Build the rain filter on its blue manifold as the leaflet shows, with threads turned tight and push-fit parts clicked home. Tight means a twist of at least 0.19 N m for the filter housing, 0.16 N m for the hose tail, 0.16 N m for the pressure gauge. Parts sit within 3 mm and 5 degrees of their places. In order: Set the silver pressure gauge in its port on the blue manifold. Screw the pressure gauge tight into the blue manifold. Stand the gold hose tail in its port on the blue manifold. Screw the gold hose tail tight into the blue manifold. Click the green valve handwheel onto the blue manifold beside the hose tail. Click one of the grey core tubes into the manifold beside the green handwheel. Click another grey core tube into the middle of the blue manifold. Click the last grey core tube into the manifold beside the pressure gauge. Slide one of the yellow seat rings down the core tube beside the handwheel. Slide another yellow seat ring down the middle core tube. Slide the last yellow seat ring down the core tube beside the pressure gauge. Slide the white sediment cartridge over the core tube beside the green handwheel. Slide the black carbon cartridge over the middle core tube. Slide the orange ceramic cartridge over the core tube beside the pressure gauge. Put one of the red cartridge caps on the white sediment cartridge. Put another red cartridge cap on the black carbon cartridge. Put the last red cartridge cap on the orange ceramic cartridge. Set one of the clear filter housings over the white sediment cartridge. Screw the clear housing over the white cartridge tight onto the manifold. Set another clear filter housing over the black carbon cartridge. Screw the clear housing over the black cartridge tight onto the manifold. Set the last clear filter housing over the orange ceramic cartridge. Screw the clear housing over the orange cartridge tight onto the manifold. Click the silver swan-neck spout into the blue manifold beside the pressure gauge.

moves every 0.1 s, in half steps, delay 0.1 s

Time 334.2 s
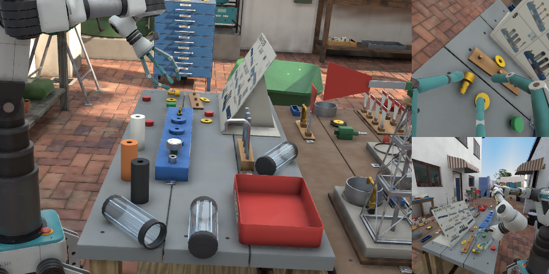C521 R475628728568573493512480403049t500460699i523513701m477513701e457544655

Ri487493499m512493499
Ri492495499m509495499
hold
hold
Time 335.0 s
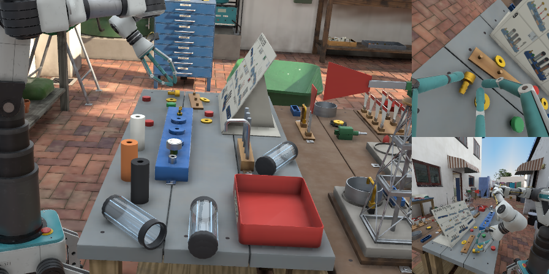C521 R476630728568573493512480403025t500460699i508504700m492504700e457545655

R523548499
R521544499
R517532498
R509520498
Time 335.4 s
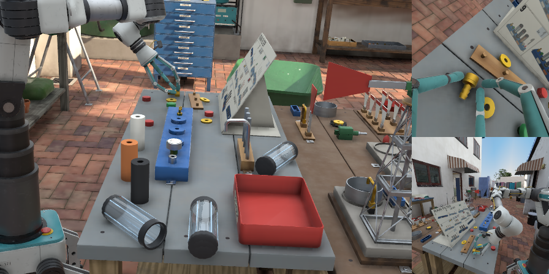C521 R479637728568573493512480403025t500460699i508504700m492504700e457550655

hold
hold
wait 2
Rt500507501
hold
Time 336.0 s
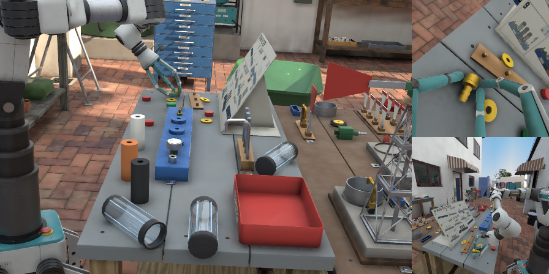C521 R480639728568573493512480403025t500460699i508504700m492504700e457551654

Rt500507500
Rt500508500
Rt500509499
hold
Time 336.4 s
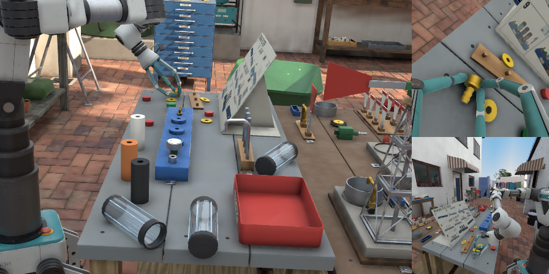C521 R480639728568573493512480403021t500468700i508505700m492505700e457551654

Rt500507499i499498499m501497499
Ri499496498m501495498
Ri498495498m502493498
Ri498494498m502491497
